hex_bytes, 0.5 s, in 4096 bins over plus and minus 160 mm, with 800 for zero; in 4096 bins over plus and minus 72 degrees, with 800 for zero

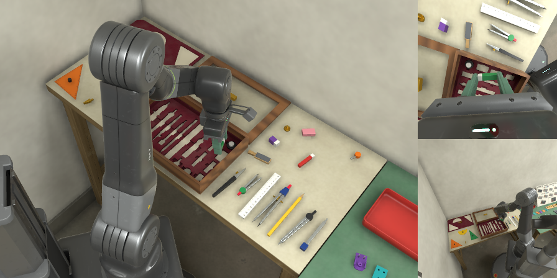R 36 1056 797, 8 100 -3, -28 0 -96, 43. Base. Camera 1148, 0 79 61, 100 0 0

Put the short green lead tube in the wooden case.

6F39649B77C681AA5FB38800800800
